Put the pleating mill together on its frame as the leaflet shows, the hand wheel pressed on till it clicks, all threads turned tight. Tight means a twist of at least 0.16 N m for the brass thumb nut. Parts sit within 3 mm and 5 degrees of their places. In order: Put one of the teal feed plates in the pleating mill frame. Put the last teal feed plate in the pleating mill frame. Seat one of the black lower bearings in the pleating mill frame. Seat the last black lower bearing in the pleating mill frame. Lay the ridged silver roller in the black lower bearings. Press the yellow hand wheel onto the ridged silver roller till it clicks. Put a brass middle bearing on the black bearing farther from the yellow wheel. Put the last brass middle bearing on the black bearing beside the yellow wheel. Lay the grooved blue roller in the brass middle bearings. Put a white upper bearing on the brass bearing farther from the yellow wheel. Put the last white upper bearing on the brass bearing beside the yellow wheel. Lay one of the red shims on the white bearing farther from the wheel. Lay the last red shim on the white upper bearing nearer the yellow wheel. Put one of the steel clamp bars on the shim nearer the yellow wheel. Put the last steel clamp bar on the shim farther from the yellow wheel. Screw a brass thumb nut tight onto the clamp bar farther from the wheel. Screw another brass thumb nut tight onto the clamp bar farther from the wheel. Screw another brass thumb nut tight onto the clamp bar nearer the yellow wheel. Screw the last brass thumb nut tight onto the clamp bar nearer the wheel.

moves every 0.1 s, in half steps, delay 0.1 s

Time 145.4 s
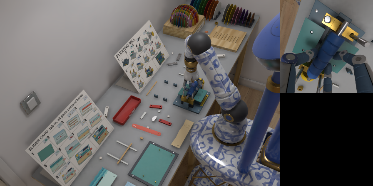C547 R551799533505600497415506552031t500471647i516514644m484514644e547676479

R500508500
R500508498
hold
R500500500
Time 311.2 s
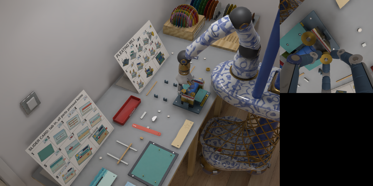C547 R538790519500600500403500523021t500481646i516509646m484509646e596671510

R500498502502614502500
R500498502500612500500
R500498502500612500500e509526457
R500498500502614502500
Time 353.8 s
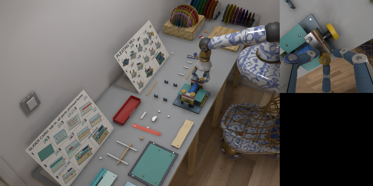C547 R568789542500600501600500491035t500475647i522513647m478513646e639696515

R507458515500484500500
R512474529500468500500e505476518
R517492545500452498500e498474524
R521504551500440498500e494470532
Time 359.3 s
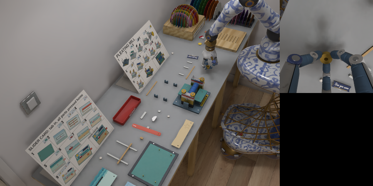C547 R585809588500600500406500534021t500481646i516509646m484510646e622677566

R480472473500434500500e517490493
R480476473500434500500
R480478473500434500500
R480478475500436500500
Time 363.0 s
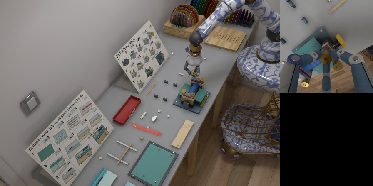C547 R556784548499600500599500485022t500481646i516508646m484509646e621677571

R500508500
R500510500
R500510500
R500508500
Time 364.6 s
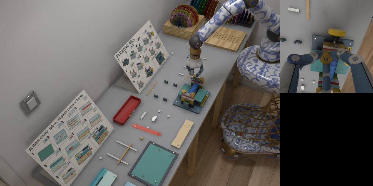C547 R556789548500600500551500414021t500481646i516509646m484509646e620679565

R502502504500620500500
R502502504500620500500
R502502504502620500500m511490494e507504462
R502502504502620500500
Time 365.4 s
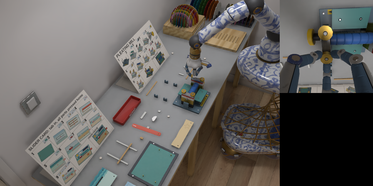C547 R556789548500600500406500466021t500482646i517509646m485510646e623680552

R502502504502620500500t500509496i487492493m509489494
R502502504502620498500
R502502502500618500500
R502502502500618500500e507518460
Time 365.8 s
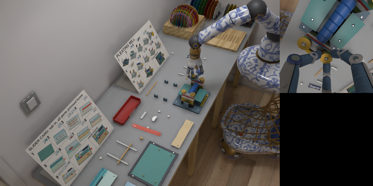C547 R556789548500600500414500551021t500481646i517508646m485509645e624682544

R502502502502620500500
R502502502502620500500i487494494m508490495
R502502502500620500500
R502502504502618500500
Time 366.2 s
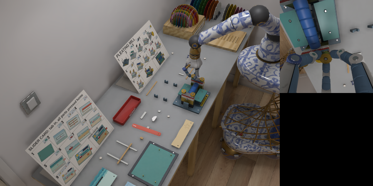C547 R556789548500600500484500599021t500480646i517508645m484508645e625686536

R502502502502618500500e507526462
R500502502502618502500i490495495
R500502502502620500500
R500502502500620500500
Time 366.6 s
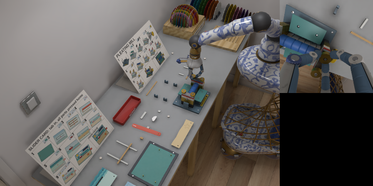C547 R556789548500600500566500575022t500480646i515508645m483507646e627691529

R498502502502618500500i491493496m511492494e502532466
R498502504502616500500t500509497i494494497m509494496
R498502504502604500500t500503499i498498499m504498499
R498502504500586500500t500499500i500500499m500499500
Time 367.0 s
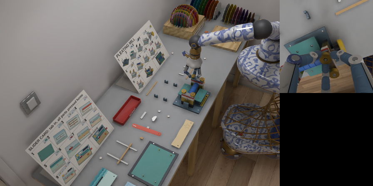C547 R556789548500600500600500509022t500481646i515509646m482508646e627696523

R498502504500552500500t500498500i501500500m499499500
Rt500497500i502500499m499499499e501512490
Rt500496500i503500500m499498499
Ri503501500m499498499
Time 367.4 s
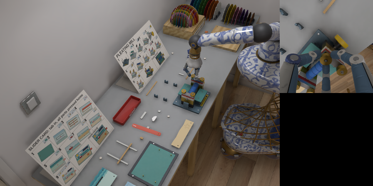C547 R556789549500600500595500469027t500478646i516510645m479511647e627699520

R500500502502492500500
R500500502500452500500m500498499
R500500500500408500500
R500498500500388500500m502499499
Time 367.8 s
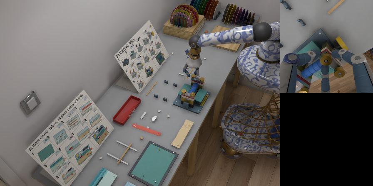C547 R556789549500600500600500492031t500476646i519511646m477509646e627699521

R502498500500384500500e498474526
R502500500500384498500
R500500500500384498500m501500500
R500498498498384500500i502501500m500502500
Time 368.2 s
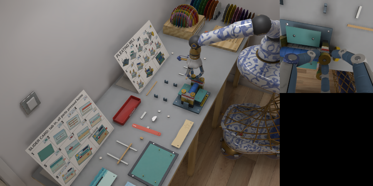C547 R556789549500600501571499570030t500476646i519511646m479509646e627693527

R500498500498384500500i502501501m499503501e496476532
R500498500500384500500i502501501m499503501
R500500500500382500500t500499501i502501501
R500500500498382498500
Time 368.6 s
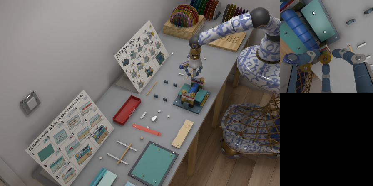C547 R556789549500600501492499600033t500475646i521512646m478512647e626688534

R500498500498384498500t500499500m500501500e494484532
R500498500498384500500
R500498500500384500500
R500500500500384500500
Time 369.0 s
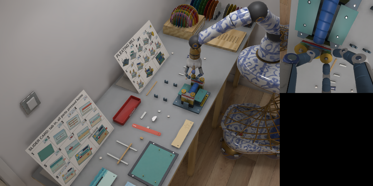C547 R556789549500600500419500558035t500474646i522512647m478513647e625683541

R500500500498384498500
R500500500498384498500e492492528
R500498500500384500500
R500500498500384500500
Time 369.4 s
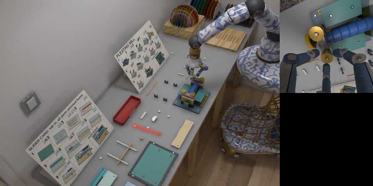C547 R556789549500600500403500475035t500474646i522512647m478513647e623681548

R500500500500384500500
R500498500498384498500
R500498500498384498500
R500500500500384500500e494498526
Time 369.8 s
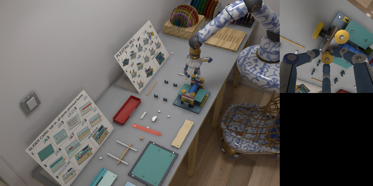C547 R556789549500600500456500410035t500474646i522512647m478513647e622679555

R500500500500384500500
R500498498500384500500
R500498500498384500500
R500500500498384500500
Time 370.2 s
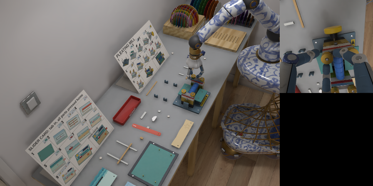C547 R556789549500600501540501408035t500474646i522512647m478513647e620679562

R500500500500384500500e492502526
R500498500500384500500
R500498498498388500500t500502500i497499500m502498500
R500500500498400500500t500505500i495498500m504497500
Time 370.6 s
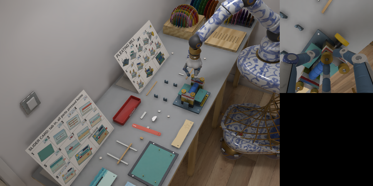C547 R555789549500600501596500471035t500474646i522512647m478513647e619679568

R500500500500416500500i495497500m504498500
R502500500500450500500t500505500i496497500m505498500e494504524
Rt500501500i498498499m503499499
Rt500504498i494496497m506497497
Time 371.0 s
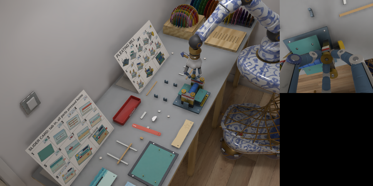C547 R556789549500600500598500520025t500480647i517510647m482510647e618680574

Rt500507496i490494494m511494494
R500498500500508500500t500506497i491495495m510495495
R500498500500548500500
R500498500500590500500
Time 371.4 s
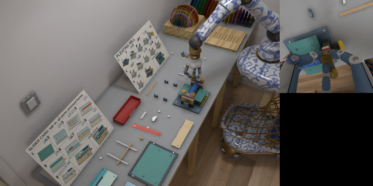C547 R556789549500600500599500514022t500481646i516509646m483509646e617680575

R500498502502612500500t500506498i490496496m509494496
R500498502502616500500t500507497i488495495m510493495
R500498502500616500500t500508497i487494494m512492494
R500498502500616500500
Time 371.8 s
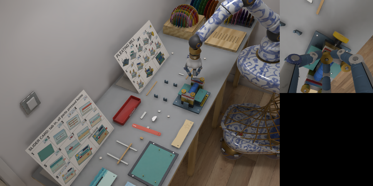C547 R556789549500600500578500437022t500481646i516509646m483510646e619679569

R498498500502616500500e509498462
R498498500502616500500
R500498502500614500500
R500498502500616500500
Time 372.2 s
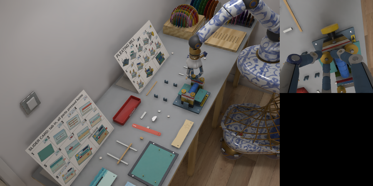C547 R556789548500600500503500400022t500481646i517508646m484510646e620679562

R498498502502616500500
R498500502502616500500t500508496i486495493m510492494e509504462
R500500502502616502500
R500498502502614502500
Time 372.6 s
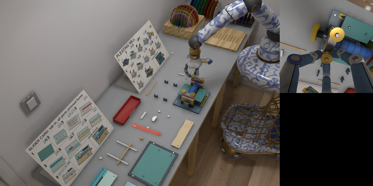C547 R556789548500600500426500433022t500481646i517508646m484509646e621679556

R498498504500614500500
R498498504500616500500
R498498504502616500500
R500500504502616500500e509512462
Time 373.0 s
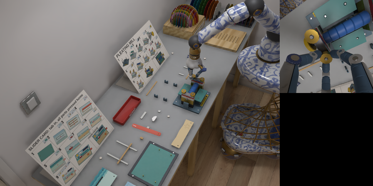C547 R556789548500600500401500512022t500480646i517508646m484508646e623681549

R500500504502616502500t500510496i486497494m510495495
R500498504502616502500
R498498504500616500500
R498498504500616500500
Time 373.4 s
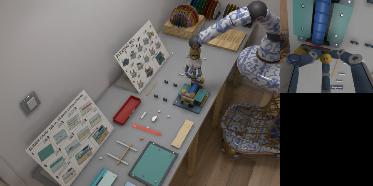C547 R556789548500600500444500583022t500480646i516508646m483508646e624683542

R500498504502616500500e507520460
R500498504502614500500i489496495m512495494
R500500504502614502500
R500500506502616502500
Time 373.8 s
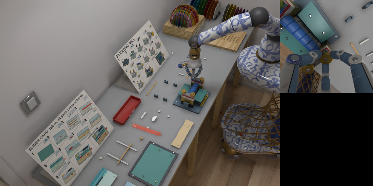C547 R556789548500600500526500597022t500480646i515509646m482508646e625687535

R500498506502616500500
R500498506502616500500e502530464
R498498504502616500500
R500498504502614500500t500507497i493496496m511495495
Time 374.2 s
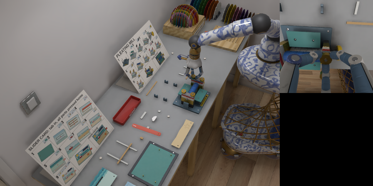C547 R556789548500600500585500553022t500481646i514509646m481509646e626692528

R500500504500602500500t500501499i498499499m504497498
R500500504500582500500t500498501i500501500m499498500
R500500502500548500500t500497501i501502500
R500500500500518500500t500496501i501502500m499497500
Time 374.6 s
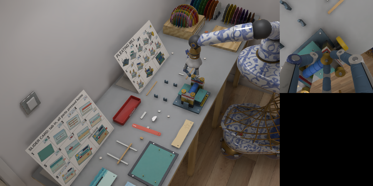C547 R556789549500600500597500477024t500481646i516509646m480512647e627697523

R500500502t500496500i501502500m498498499
Ri502502500m498499499
Rm498499499
Rm499499499
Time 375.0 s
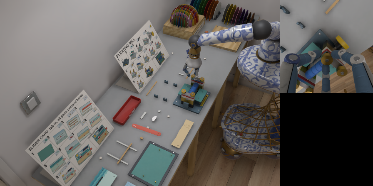C547 R555789549500600500596500473030t500477646i518511646m478511647e627697523

R500500500500474500500
R502500500500428500500e499488512
R502500500500396500500i501501500m501500500
R500500500500384500500t500499500i502501500m501501500
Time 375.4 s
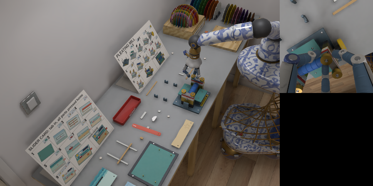C547 R556789549500600500600500508031t500477646i519512646m477510646e627696524

R500498500500384498500i502501500m501502500
R500498500500384500500t500498501m501501501
R500500498500384500500i501500501m500501501e498478528
R502500500500384500500i501500500
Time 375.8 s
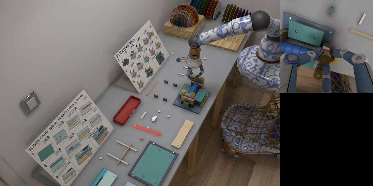C547 R555789549500600500559500581034t500475646i521513646m478512646e626690531

R502500500500384498500i501500500
R500498500498382498500e494480532
R500498500498382500500
R500500500498384500500
